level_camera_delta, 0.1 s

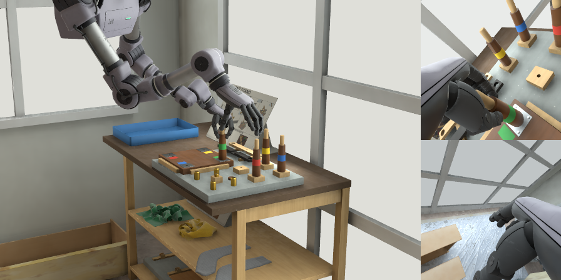R 88 481 1870, 0 100 0, 94 0 -35, 96, tips 15 -12 123, 26 105 124, 5 106 125, -16 106 122, -40 102 103. L 48 709 2639, -1 100 1, -99 -1 -11, 20, tips 15 -29 124, 22 -64 125, 5 -63 125, -12 -42 57, -27 -39 52. Base. Camera 1716, 0 27 96, 100 0 0

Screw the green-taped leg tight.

R500500499500500500500 L500500500499539500485t502478493i499512496m500510496r500499499l500499499
